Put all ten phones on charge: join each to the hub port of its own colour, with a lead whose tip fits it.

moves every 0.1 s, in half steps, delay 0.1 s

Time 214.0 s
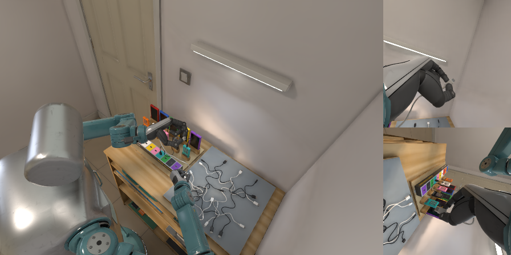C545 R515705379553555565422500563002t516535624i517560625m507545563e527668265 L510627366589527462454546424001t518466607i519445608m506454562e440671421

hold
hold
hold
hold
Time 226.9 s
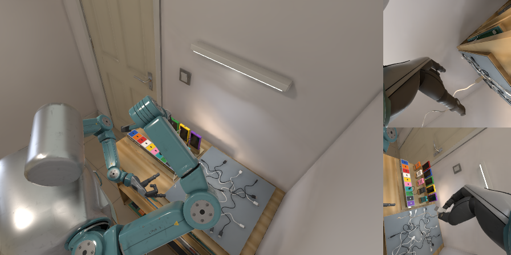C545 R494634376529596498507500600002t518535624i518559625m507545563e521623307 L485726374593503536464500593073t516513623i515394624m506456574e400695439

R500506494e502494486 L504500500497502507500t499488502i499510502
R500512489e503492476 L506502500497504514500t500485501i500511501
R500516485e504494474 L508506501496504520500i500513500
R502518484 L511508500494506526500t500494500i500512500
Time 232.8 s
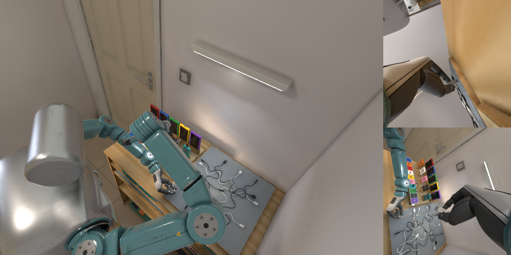C545 R494642371529596498507500600002t518535624i518559625m507545563e524626300 L502748380591538484518499598000t516462624i516441625m506456566e406695437

L498486495499482502500i503524489m500499498
L499482491499474502500t504478491i500524489
L500480489499468504500t507478491
L501476487498466504500
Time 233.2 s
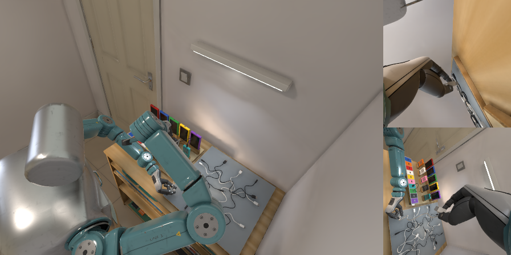C545 R494642371529596498507500600002t518535624i518559625m507545563e524626300 L502745379592539496505500600000t512461623i517441625m506455563e404695438

L500474489498464504500
L500474489499464504500
L502474490499464504500
L503474488499464504500
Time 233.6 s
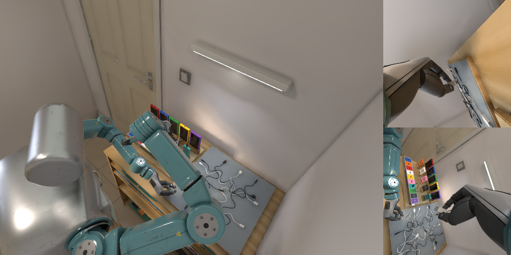C545 R494642371529596498507500600002t518535624i518559625m507545563e524626300 L502740378589542519479501598000t514462624i517441625m507455563e403696437

L501476487499462504500t506477490e519520475
L502474490499464504500
L500472494499466504500
L496464500498470506500
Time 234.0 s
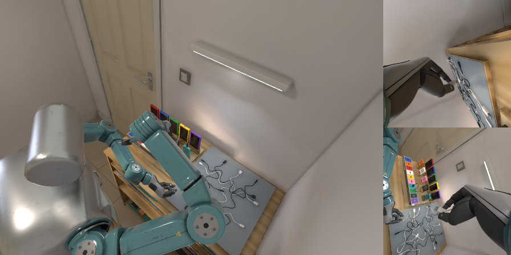C545 R494642371530596498507500600002t518535624i518559625m507545563e524626300 L502735376579545541454501589000t515462624i517441625m507455563e407699432

L489452511498474506500
L482438523497482507500
L476426533494488509500
L472416543492494510500e496442546
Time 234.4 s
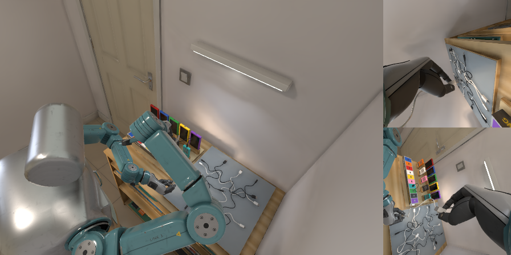C545 R494642371529596498507500600002t518535624i518559625m507545563e524626300 L499725378569549553438500579000t516462624i517441625m507455563e410699431

L469412546491496511500
L469416544492498510500
L474426537494498509500
L482444529495498507500
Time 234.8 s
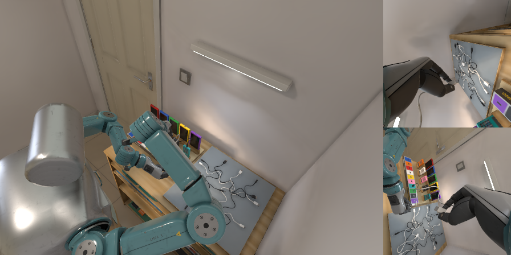C545 R494642371529596498507500600002t518535624i518559625m507545563e524626300 L492707387563558552436500577000t516462624i517441625m507455563e408686441

L487462521496498505500
L494480510
L499492504
L500498500
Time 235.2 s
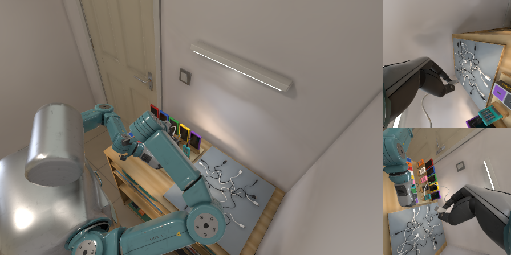C545 R494642371529596498507500600002t518535624i518559625m507545563e524626300 L489699392560561551435500576000t516462624i517441625m507455563e406679445

hold
hold
hold
hold
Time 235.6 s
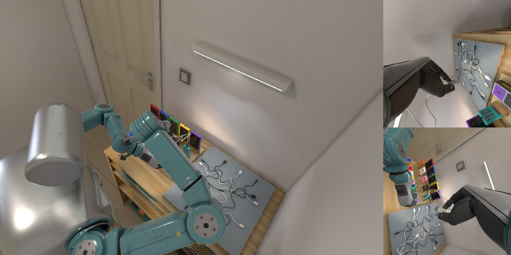C545 R494642371529596498507500600002t518535624i518559625m507545563e524626300 L489698392560561551435500576000t516462624i517441625m507455563e406679445

hold
hold
hold
L499500502
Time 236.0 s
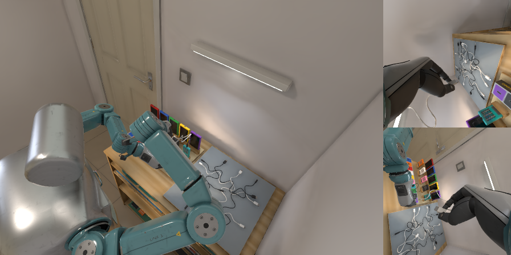C545 R494642371529596498507500600002t518535624i518559625m507545563e524626300 L489698392560561551435500576000t516462624i517441625m507455563e406679445

R504502506501498498500 L501498507
R507508514502494494500 L504494517500498500500
R516514526504488491500 L509490532
R524520536505484487500 L514486546500496500500
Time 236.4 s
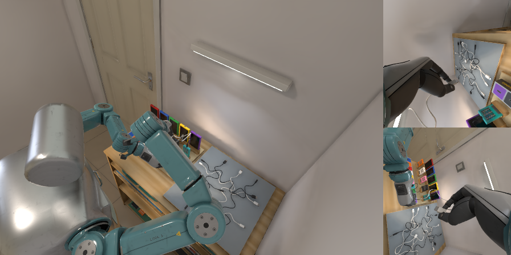C545 R496643373532595500504498600002t518535624i518559625m507545563e525628300 L490698394560561552434500576000t516462624i517441625m507455563e404678446

R531526547507478481500 L517482559503494499500
R536530555511474479500 L518480568503494499500
R540532561512472477500 L520476573501494498500e469468518
R540534561510472476500 L519476575501494498500
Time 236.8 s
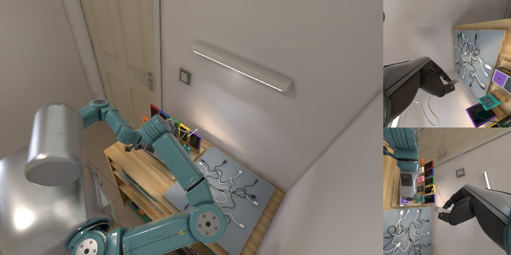C545 R502648383542590510489494599002t518535624i518559625m507545563e526633302 L493694405558560554432500573000t516462624i517441625m507455563e400674449

R538534561510470476500 L519476575503494497500
R541534560512470477500 L519476575503494497500
R542534560512472477500 L521476575
R542534560512472477500 L519476575501496498500
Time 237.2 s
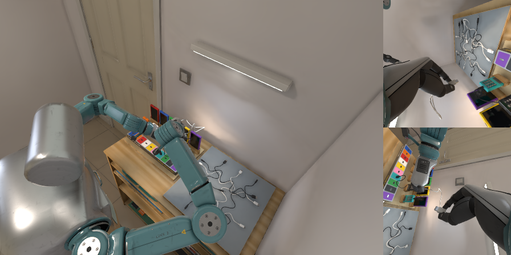C545 R511655397553580527467490594002t518535624i518559625m507545563e528642303 L497689422557558558429500570000t516462624i517441625m507455563e394669451

R540534561510470476500 L519476575503494497500
R541534560510470476500 L519476575503494499500
R541534560512472477500e499528508 L522476574503494499500
R542536560512472477500 L520478573503494497500
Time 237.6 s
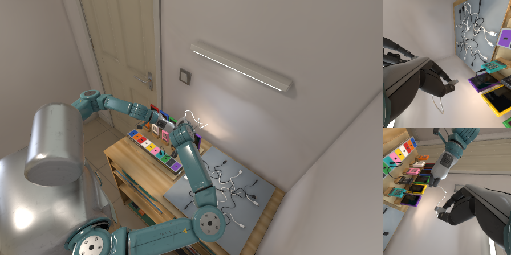C545 R520662410558568544446492584002t518535624i518559625m507545563e528650305 L501684438555557561426500568000t516462624i517441625m507455563e392664453

R541536558512472477500 L520480573503494497500
R540538557512472477500 L520486573501494498500
R534542548511476479500 L521502567501494496500
R526550536510482480500 L520522558504492495500
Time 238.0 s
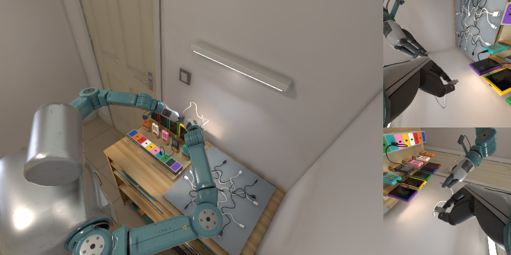C545 R529669424558554561429496571002t518535624i518559625m507545563e527655309 L505680454554555564424500564000t516462624i517441625m507455563e393661453

R518560525512488481500 L519550544504492495500
R509570515513492484500 L518568535505492493500
R502576505514496486500 L514578525505494493500
R500576500513500488500 L511576515502496494500
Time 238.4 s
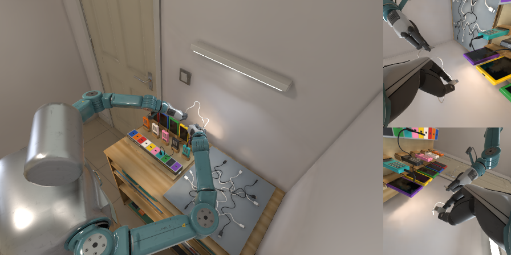C545 R533681430557541571422500563002t518535624i518559625m507545563e526664311 L509689464552552568420501560000t516462624i517441625m507455563e395667452

R499568497512500492500 L505564509501498496500
R498556499509500493500 L503548503t505477490
R500540500507500494500 L502530501
R500526500506500496500 L500518500
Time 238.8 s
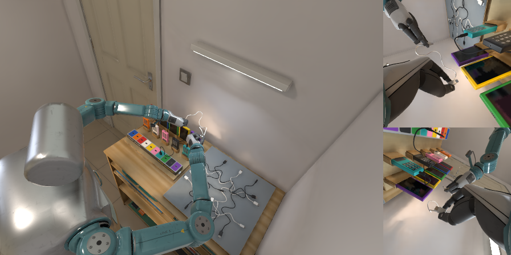C545 R533696430560530574422500563002t518535624i518559625m507545563e523678309 L511703467552549570419503559000t517462624i517441625m507455563e396676449

L500508500
hold
R498500499
hold
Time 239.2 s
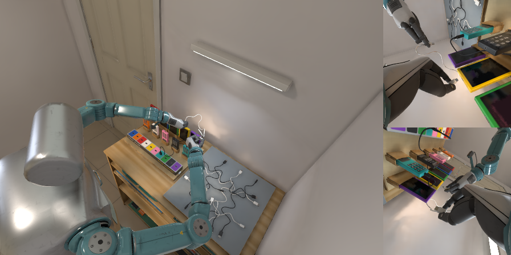C545 R533698430560527575422500563002t518535624i518559625m507545563e523680308 L511705467552549570419503559000t519462624i517442625m507455563e396676449

hold
Lt501477490
hold
hold
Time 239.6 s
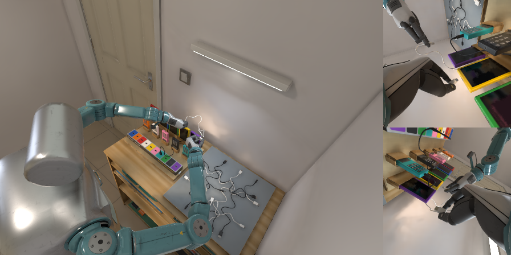C545 R533698430560527575422500563002t518535624i518559625m507545563e522680308 L511705467552549570419503559000t519462624i517442625m507455563e396676449

hold
hold
hold
hold
